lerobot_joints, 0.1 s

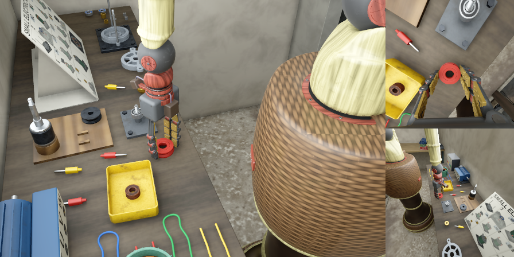R joints 17 26 47 102 1 4 -163, 423 -118 22, 1 0 -100, -58 -82 0, 56. Torso joints 353. Camera 309 561 699, 4 -74 -67, -100 -4 -1
{"j1.pos": 16.9, "j2.pos": 26.3, "j3.pos": 46.9, "j4.pos": 101.7, "j5.pos": 1.2, "j6.pos": 4.4, "j7.pos": -162.7, "grip.pos": 42, "t1.pos": 352.8}

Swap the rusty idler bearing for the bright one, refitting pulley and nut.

{"j1.pos": 16.9, "j2.pos": 24.6, "j3.pos": 46.4, "j4.pos": 102.9, "j5.pos": 0.8, "j6.pos": 5.4, "j7.pos": -162.3, "grip.pos": 37, "t1.pos": 352.8}
